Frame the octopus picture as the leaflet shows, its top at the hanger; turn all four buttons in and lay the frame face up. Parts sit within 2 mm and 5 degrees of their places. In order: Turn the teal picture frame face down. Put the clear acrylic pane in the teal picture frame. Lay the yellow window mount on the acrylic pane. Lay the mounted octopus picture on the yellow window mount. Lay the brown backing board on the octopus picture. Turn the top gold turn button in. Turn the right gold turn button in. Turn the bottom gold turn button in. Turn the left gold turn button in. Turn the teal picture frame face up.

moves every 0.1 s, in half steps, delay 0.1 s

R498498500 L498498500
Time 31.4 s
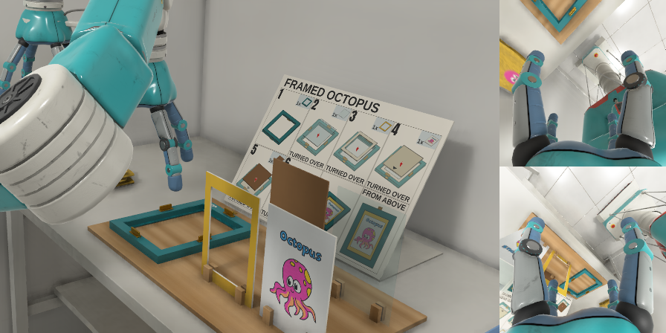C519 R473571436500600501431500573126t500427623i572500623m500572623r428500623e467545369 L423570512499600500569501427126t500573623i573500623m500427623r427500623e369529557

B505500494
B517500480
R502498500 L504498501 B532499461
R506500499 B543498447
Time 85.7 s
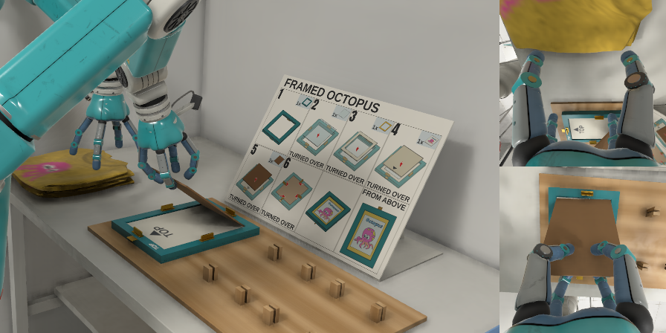C519 R472613527525594525501526403055t500466623i534500623m500534623r467500623e473522455 L435615570500600500510500599126t500572623i573500623m500427623r427500623e378530601

R481552485t500498500
R486546489r499500500
R490538492
R494530494
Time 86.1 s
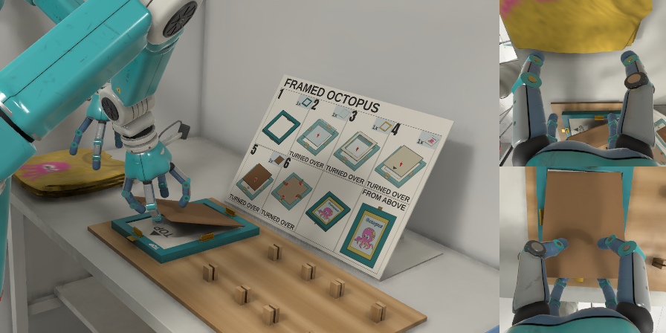C519 R469624524525594525501525403060t500464623i537500623m500537623r463500623e473525460 L435615570500600500510500599126t500572623i573500623m500427623r427500623e378530601

R494524494
R496516496
R494508504
R494500510
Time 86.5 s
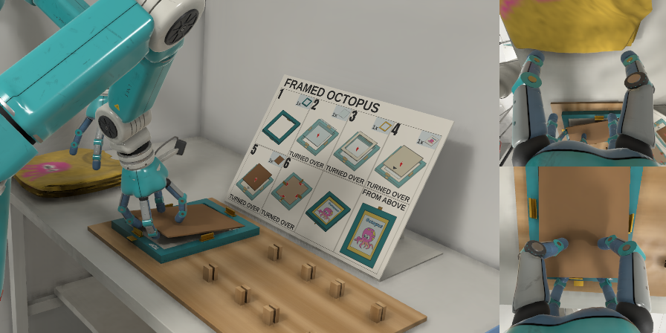C519 R468628524525594525501525403060t500464623i537500623m500537623r464500623e473527462 L435615570500600500510500599126t500572623i573500623m500427623r427500623e378530601

R496498512
R498496508
R496496502
R492496496e492492502
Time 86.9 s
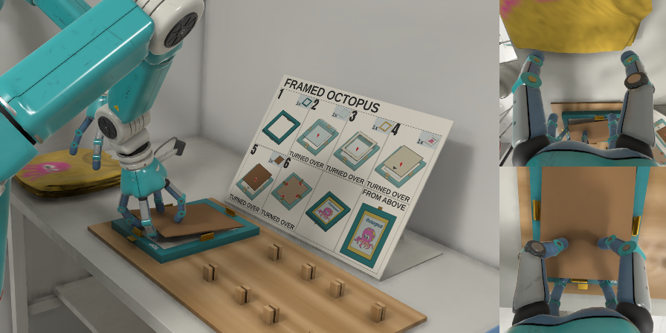C519 R467628526525594525501525403060t500464623i537500623m500537623r464500623e473528463 L435615570500600500510500599126t500572623i573500623m500427623r427500623e378530601

R488496490
R485496487
R485494487
R488486488
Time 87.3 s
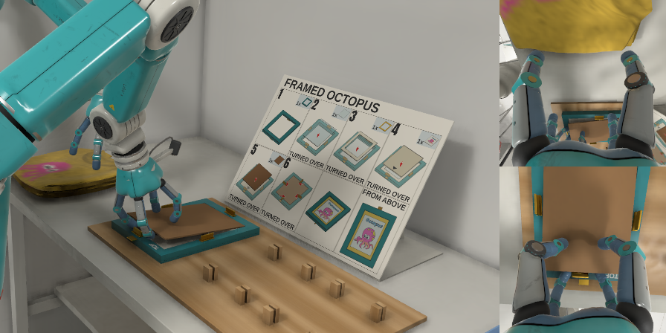C519 R464628524525594525501526403060t500464623i537500623m500537623r464500623e471526463 L435615570500600500510500599126t500572623i573500623m500427623r427500623e378530601

R492468492
R496450496
R498450500
R498460500
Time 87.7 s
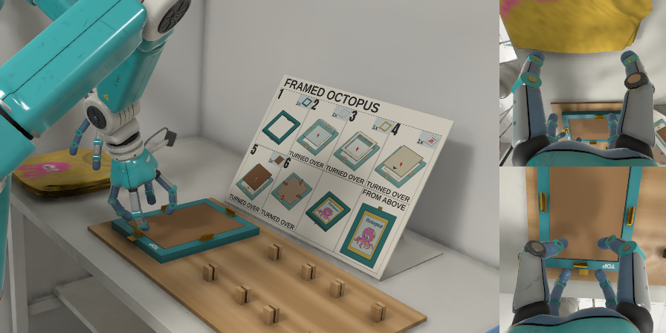C519 R463621523525594525501526403060t500464623i537500623m500537623r464500623e471522458 L435615570500600500510500599126t500572623i573500623m500427623r427500623e378529601

R498478500
hold
hold
hold
hold
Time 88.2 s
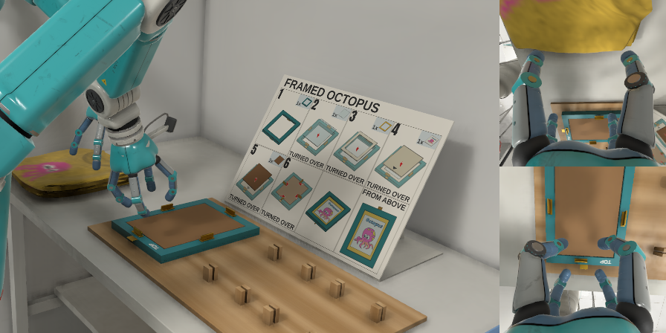C519 R463617523525594525501525403060t500464623i537500623m500537623r464500623e470521457 L435615570500600500510500599126t500572623i573500623m500427623r427500623e378530601

Rt500503501i499500501m500499501r501500501
Rt500518503i495500504m500494504r505500503
Rt500536500i491500507m500489506r512500507
Rt500550491i484500507m500484507r517500507
Rt500545485i483500504m500484504r516500504
Rt500528486r512500501
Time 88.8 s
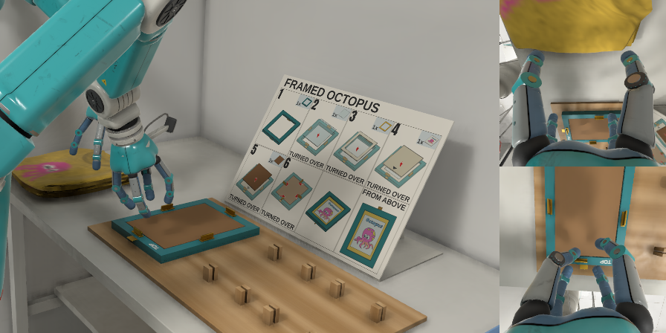C519 R463617523525594525501525403012t500503623i529500631m500529630r472500631e471521457 L435615570500600500510500599126t500572623i573500623m500427623r427500623e378529601

Rt500514490
Rt500504497i494500498m500496499r504500499
Rt500499500i492500493m500488493r505500493
Rt500490505i494500480m500491479r504500480
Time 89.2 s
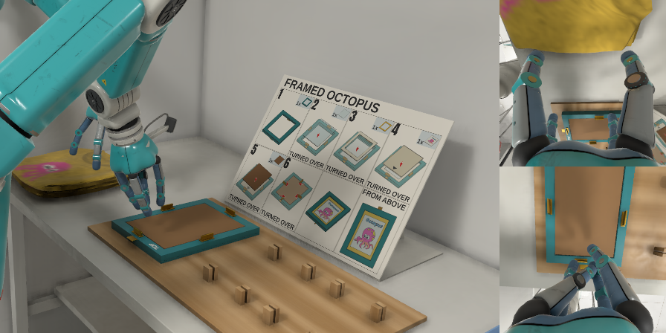C519 R463617523525594525501525403000t500518615i517500630m500523631r482500630e471521457 L435615570500600500510500599126t500572623i573500623m500427623r427500623e378529601

Rt500486507i500500466m500496465r499500466
Rt500485508i508500467m500499466r494500470
Rt500488506i511500478m500498472
hold
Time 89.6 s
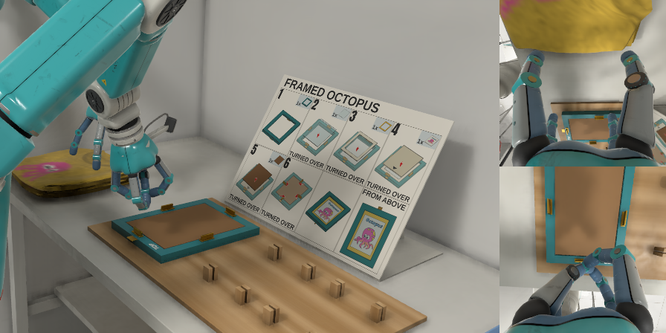C519 R463617523525594525501525403000t500505622i515500594m500518596r484500596e471521457 L435615570500600500510500599126t500572623i573500623m500427623r427500623e378529601

Rt500495501i504500498r496500498
Rt500496502i502500499m500501498r498500497
Lt500495503i497500501m500503502r503500501
Rm500500499 Lt500476508i487500505m500515506r513500505
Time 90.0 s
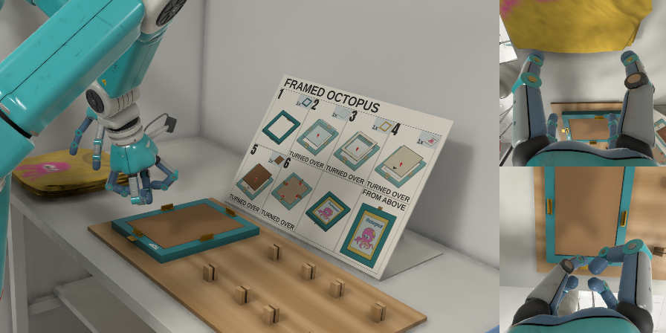C519 R463617523525594525501525403006t500500623i519500591m500520592r481500593e471521457 L435615570500600500510500599126t500572623i573500623m500427623r427500623e378529601

Lt500448508i468500509m500535509r532500509
Lt500426496i456500507m500545507r544500507
Lt500427482i459500504m500542503r541500504
hold
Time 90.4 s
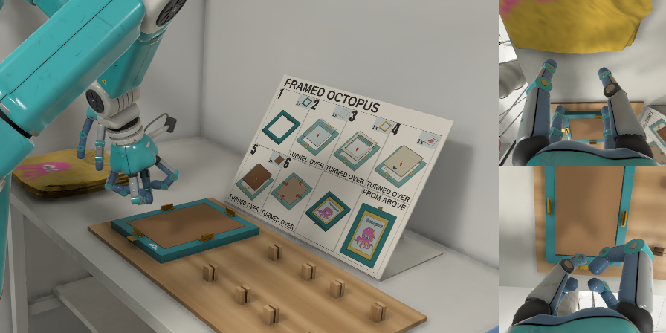C519 R463617523525594525501525403007t500500623i520500591m500520591r481500591e471521457 L435615570500600500510500599040t500514630i542500632m500460632r458500632e378529601

hold
Lt500495496i493500499m500507498r507500499
Lt500502501i488500492m500509493r512500492
Lt500511506i493500479m500509480r507500479
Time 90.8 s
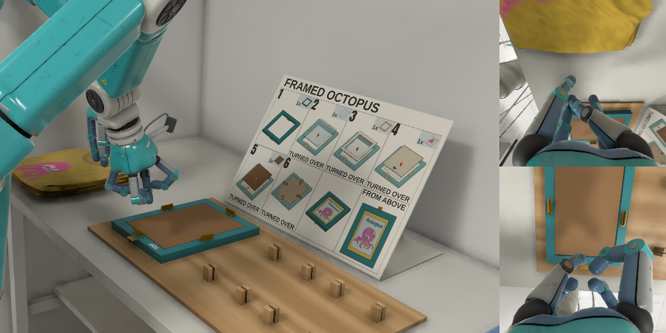C519 R463617523525594525501525403007t500500623i520500591m500520591r481500591e471521457 L435615570500600500510500599000t500483616i519500630m500479630r481500630e378529601

Lt500514507i496500466m500505466r504500466
Lt500514507i506500467m500502467r494500467
Lt500511505i507500481m500504471r493500481
Lt500505501i506500492m500498489r494500493
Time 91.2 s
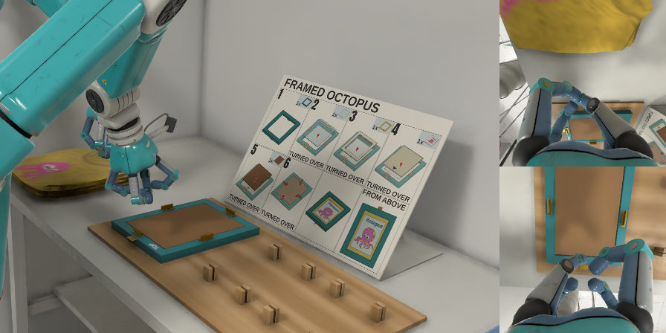C519 R463617523525594525501525403007t500500623i520500591m500520591r481500591e471521457 L435615570500600500510500599000t500495622i514500597m500484600r486500597e378529601

Lt500504501i504500498m500496498r496500498
Li502500497m500497498r498500497
R496500498496500504500
R488508494490502510500
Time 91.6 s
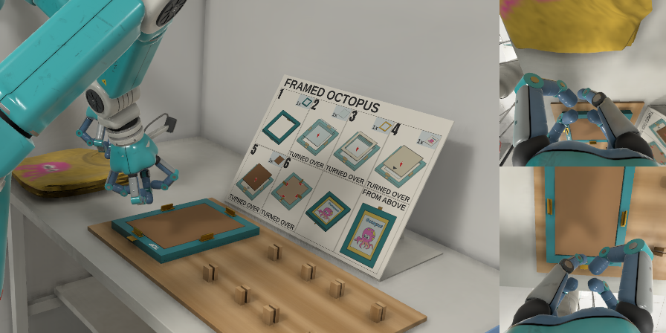C519 R463617523524594524501525403007t500500623i520500591m500520591r481500591e471521457 L435615570500600500510500599006t500500623i519500592m500481593r481500592e378529601

R480518493485504517500 Lm500500499
R472524491479506523500
R470530489477506527500
R474536489477504525500
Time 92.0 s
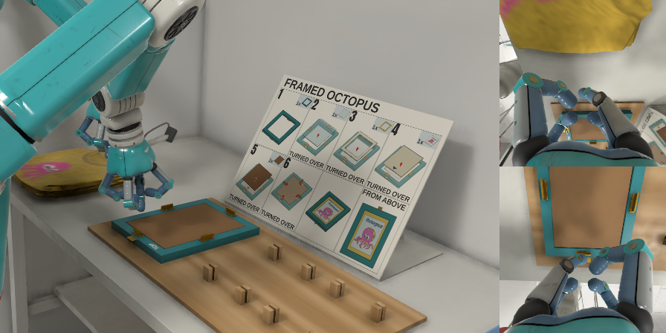C519 R458622521511599511495512401007t500500623i520500591m500520591r481500591e476529460 L435615570500600500510500599006t500500623i519500591m500480591r481500591e378529601

R480534493483504519500
R490528498
R500518506
R513506516
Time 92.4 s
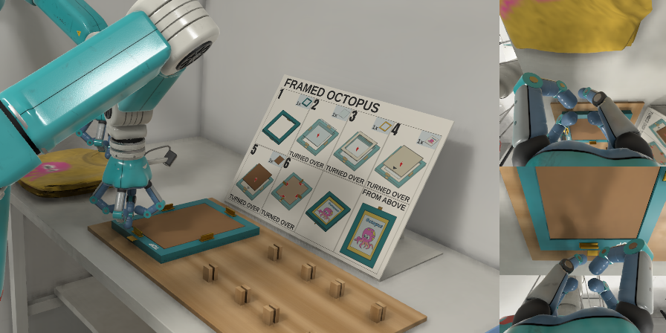C519 R455630520500600501492501400007t500500623i520500591m500520591r481500591e478536464 L435615570500600500510500599006t500500623i519500591m500480591r481500591e378529601

R521500519
R519498515
R518498507
R518496503e502498496
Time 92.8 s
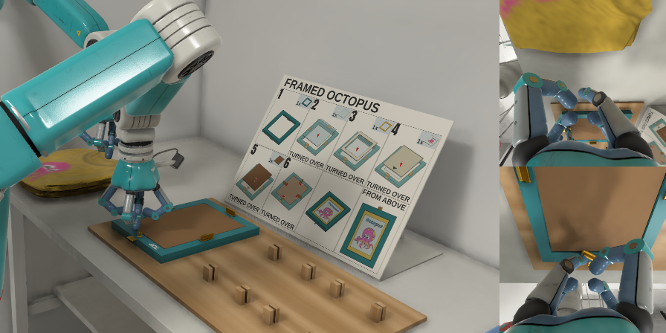C519 R459630523500600501492501400006t500500623i520500591m500520591r481500591e480538464 L435615570500600500510500599006t500500623i519500591m500480591r481500591e378529601

R514496499
hold
R502498498
hold
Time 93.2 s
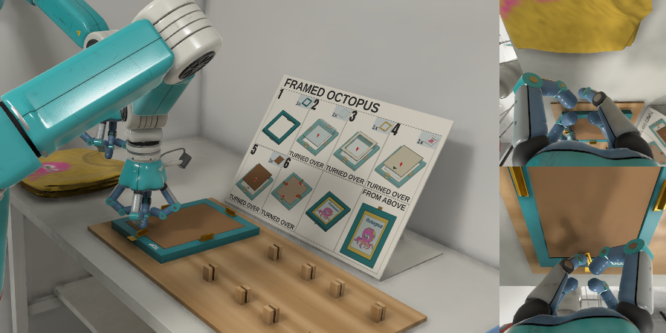C519 R461630524500600501492501400006t500500623i520500591m500520591r481500591e480538464 L435615570500600500510500599006t500500623i519500591m500480591r481500591e378529601

hold
hold
R502496498 L506498498502500496500
R506496498 L514500495504498492500
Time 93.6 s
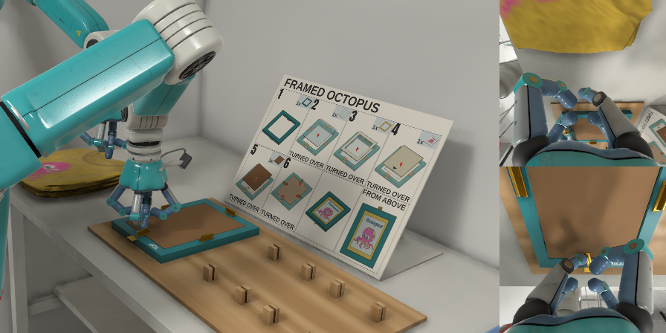C519 R462630523500600501492501400006t500500623i520500591m500520591r481500591e480538464 L436615570501600500510500599006t500500623i519500591m500480591r481500591e378529601

L516500495504498492500
L516500495502500490500
R498484502 L520502495502500488500
R504472500 L524504493504500488500
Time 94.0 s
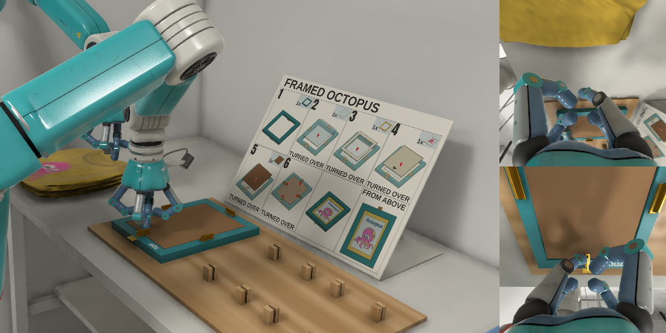C519 R462629523500600501492501400007t500500623i520500591m500520591r481500591e480537463 L440616569508600502510497599006t500500623i519500591m500480591r481500591e380529600

R536476491 L526504493505498486500
R571486479 L526504493503498486500
R589494475 L526504491503500486500
R589498473 L526504493503500486500
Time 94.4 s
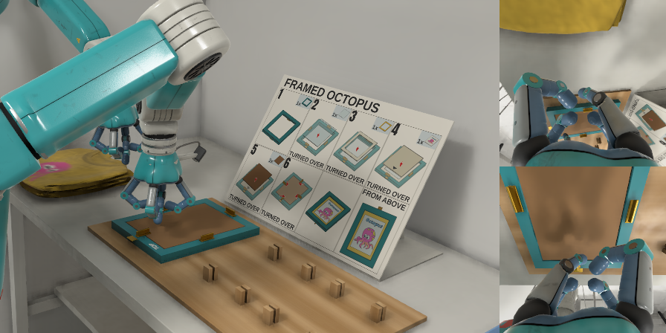C519 R473626521500600502492502400007t500500623i520500591m500520591r481500591e485538456 L446618568517598505508494599006t500500623i519500591m500480591r481500591e383529598

R583502475 L526502493503500484500
R571510479500500500500 L526502493505498486500
R542516488 L526504493505498486500
R512518496 L528504493503500484500
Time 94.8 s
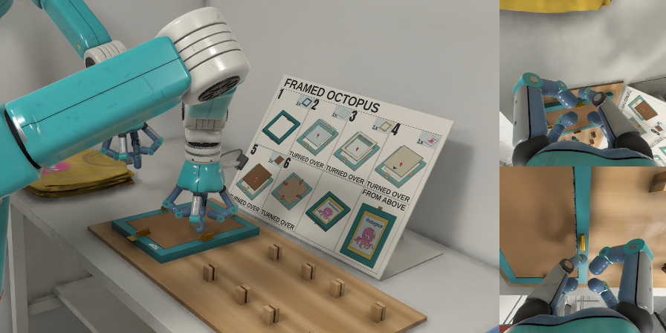C519 R490628516500600501492501400007t500500623i520500591m500520591r481500591e490543449 L452619567527596508507489599006t500500623i519500591m500480591r481500591e387529596

R488512506 L526504493503500486500
R478502513 L524504493503500486500
R481498515 L520502493504500488500
R483498517 L516500495502498490500
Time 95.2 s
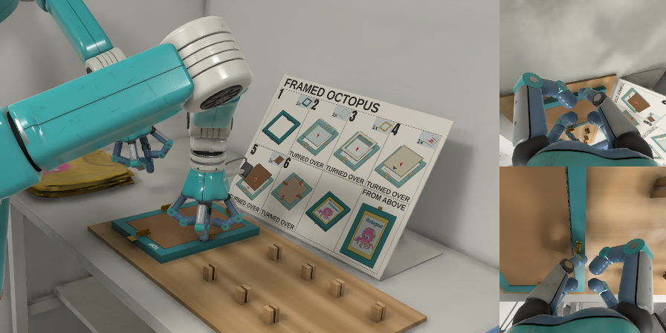C519 R489630517500600501492501400006t500501623i520500591m500520591r481500591e490544452 L458620565538592511506486599006t500500623i519500591m500480591r481500591e390529594

R489496518 L516500495502498492500
R495496518 L514502495504500492500
R496498512 L508500498
L502498500500500498500
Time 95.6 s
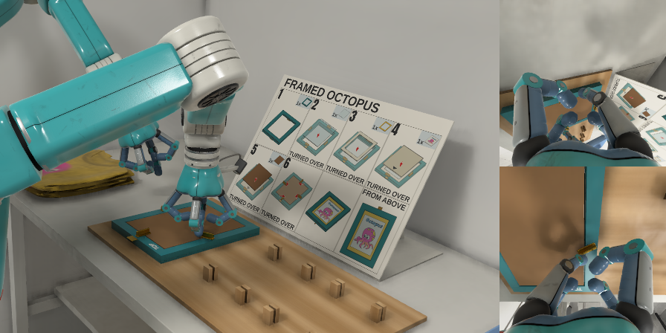C519 R487630521500600501492501400006t500501623i520500591m500520591r481500591e488544455 L462621565543589513504484599006t500500623i519500591m500480591r481500591e392530593

hold
hold
Rt500498501
hold
hold
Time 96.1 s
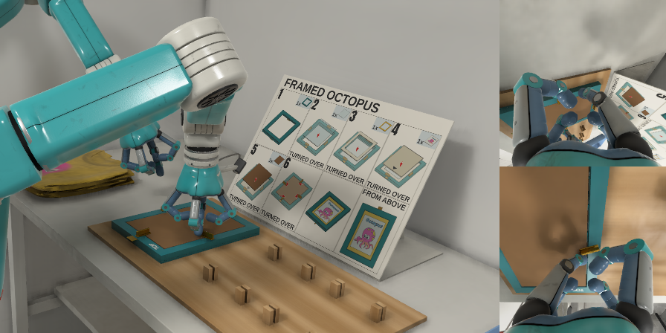C519 R487630521500600501492501400006t500500623i520500591m500520591r481500591e488544455 L462621565543589512504484599006t500500623i519500591m500480591r481500591e392530593

hold
R502498500
hold
hold
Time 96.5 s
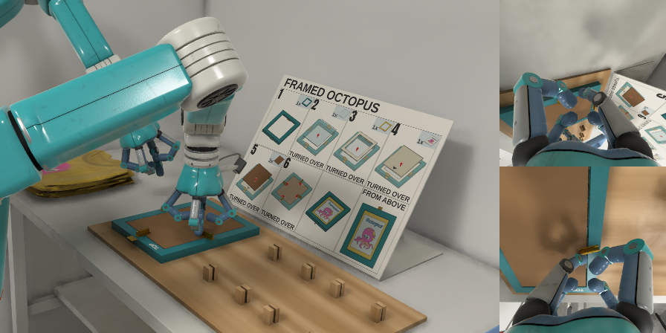C519 R487630522500600502492502400007t500500623i520500591m500520591r481500591e489545455 L462621565543589512504484599006t500500623i519500591m500480591r481500591e392530593

R498496498
hold
R500498502t500500499 L498496498
R500498506t500501499
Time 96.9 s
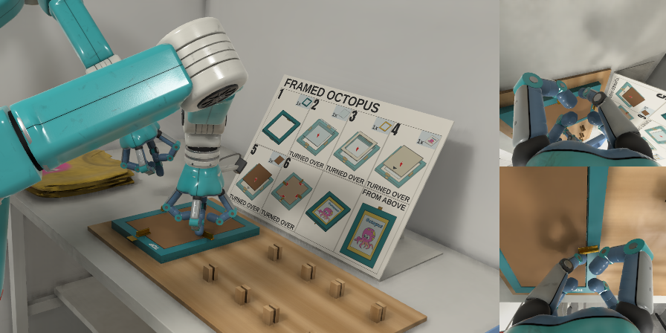C519 R487630522500600502492502400006t500500623i520500591m500520591r481500591e489545455 L462621565543589512504484599006t500500623i519500591m500480591r481500591e392530593

hold
R498498502
R498488500t500500501
R496472496
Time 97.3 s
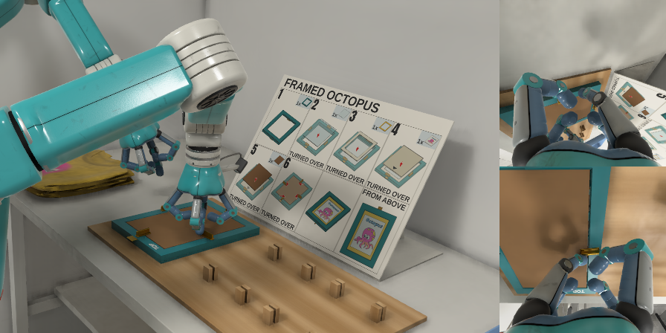C519 R487629522500600502492502400006t500500623i520500591m500520591r481500591e488545456 L462621565543589512504484599006t500500623i519500591m500480591r481500591e392530593

R494468492500506502500 L510500496
R491482486500518506500e498484490 L532502487e529504479
R493494482500532508500 L555506478e547510468
R493496476500542510500 L573508471e559522464
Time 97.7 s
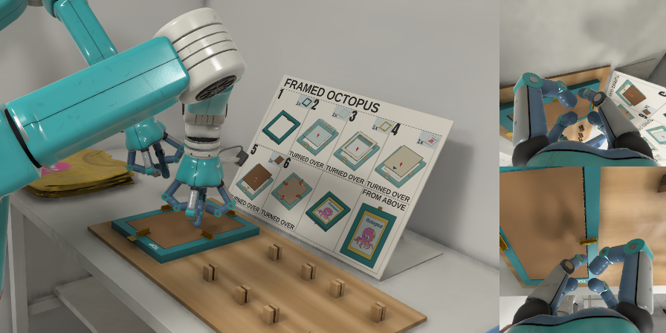C519 R486626520497600502479501402006t500500623i520500591m500520591r481500591e488541453 L469622562543589513504484599006t500500623i519500591m500480591r481500591e398532589

R491496474500548512500 L579510469e563532462
R491496474500550512500 L583510467e560534458
R489496474500550512500 L583508467
R489496472503550514500 L583508469
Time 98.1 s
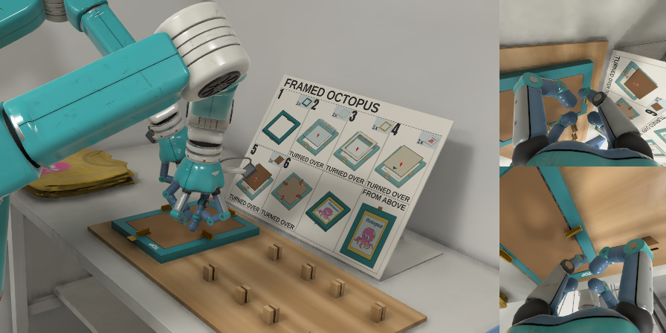C519 R484625514488599506441498420006t500500623i520500591m500520591r481500591e489539447 L489625555543589513504484599006t500500623i519500591m500480591r481500591e411539580

R491496472503548514500 L577512471
R491496472500548512500 L569518471
R489496474500550512500 L547520480
R487494474500550512500 L520520491
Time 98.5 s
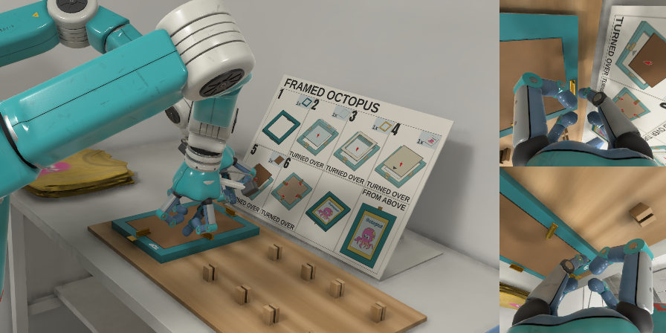C519 R482625508481597513416491447006t500500623i520500591m500520591r481500591e490536439 L502630550543589513504484599006t500500623i519500591m500480591r481500591e421549572

R489494472500548512500 L498514492
R489496474501548514500 L485506485
R491496472501550514500 L481498481
R491496472500550512500 L481498483
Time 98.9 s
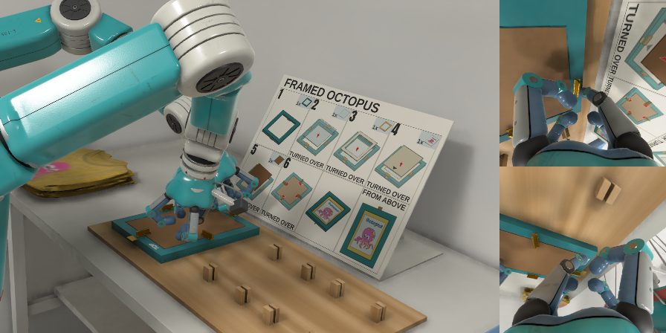C519 R480625503478595521404483477006t500500623i520500591m500520591r481500591e490534432 L500632547543589513504484599007t500501623i519500591m500480591r481500591e421549571

R489496476500544510500 L482496491t500499500
R491496480500536510500 L480496495
R493496486500524506500 L484498497t500499500
R496496494500510502500 Lt500499500
